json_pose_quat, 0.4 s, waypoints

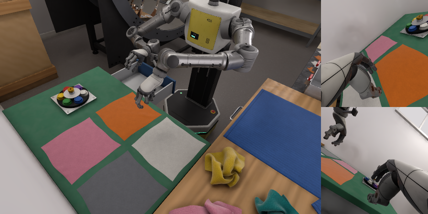R 607 -174 908, 73 -1 -69, 69 -1 73, 44, tips 14 21 134, 26 81 135, 7 81 135, -11 44 71. L 782 123 948, -1 0 -100, -100 9 1, 52, tips 13 -19 134, 25 -88 135, 7 -86 135, -11 -43 70. Base. Camera 1260 582 1593, -55 -43 -71, -65 75 6
{"right": {"position": [0.607, -0.174, 0.908], "rotation": [0.281, 0.653, 0.645, 0.280], "gripper": 0.044, "thumb": [0.014, 0.021, 0.134], "index": [0.026, 0.081, 0.135], "middle": [0.007, 0.081, 0.135], "ring": [-0.011, 0.044, 0.071]}, "left": {"position": [0.782, 0.123, 0.948], "rotation": [0.001, 0.676, -0.737, -0.004], "gripper": 0.052, "thumb": [0.013, -0.019, 0.134], "index": [0.025, -0.088, 0.135], "middle": [0.007, -0.086, 0.135], "ring": [-0.011, -0.043, 0.070]}, "base": [0.000, 0.000, 0.000]}

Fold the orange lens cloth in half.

{"right": {"position": [0.689, -0.147, 0.916], "rotation": [0.183, 0.688, 0.679, 0.181], "middle": [0.007, 0.082, 0.135]}, "left": {"position": [0.808, 0.131, 0.908], "rotation": [-0.002, 0.669, -0.743, 0.000], "gripper": 0.041, "thumb": [0.013, -0.024, 0.134], "index": [0.025, -0.083, 0.135], "middle": [0.007, -0.082, 0.135]}}
